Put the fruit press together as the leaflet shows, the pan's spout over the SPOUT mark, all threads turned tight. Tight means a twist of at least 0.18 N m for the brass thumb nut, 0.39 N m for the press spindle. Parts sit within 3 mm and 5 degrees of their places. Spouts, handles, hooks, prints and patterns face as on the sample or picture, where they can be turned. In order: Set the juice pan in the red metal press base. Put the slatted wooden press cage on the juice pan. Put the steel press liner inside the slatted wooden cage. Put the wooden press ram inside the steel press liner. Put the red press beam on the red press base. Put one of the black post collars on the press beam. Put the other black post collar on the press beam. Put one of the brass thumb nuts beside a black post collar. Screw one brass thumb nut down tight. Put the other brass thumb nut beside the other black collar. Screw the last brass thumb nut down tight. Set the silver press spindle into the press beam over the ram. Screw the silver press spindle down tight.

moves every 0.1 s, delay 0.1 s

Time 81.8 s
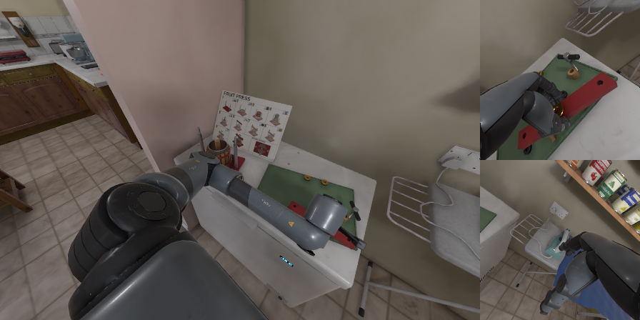C543 R647552240500600499566501575096t517487622i529606623m506607625r482607621e606563158 L571627316500600500436500423027t517476623i525433625m506432624r486433621e472584337 E542543

L490465512e490483510
L486469516e485483509
L483472521500499500500e480483508
L479475528500498500500e472482507
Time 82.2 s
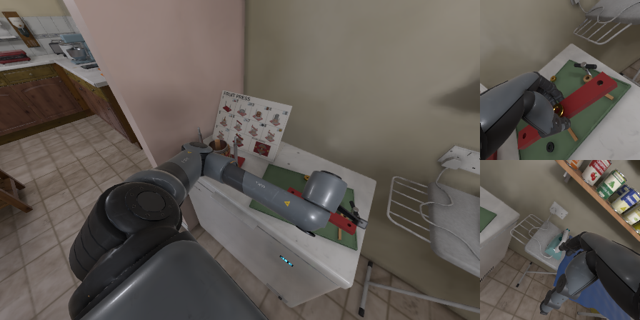C543 R647552240499600500566501575096t517487622i529606623m506607625r482607621e606563158 L566614323500600500436500423027t517476623i525433625m506432624r486433621e468578340 E542543

L474475533500497500500e466479506
L471475536500496500500e463476504
L471476537500496500500
L471475538501497500500
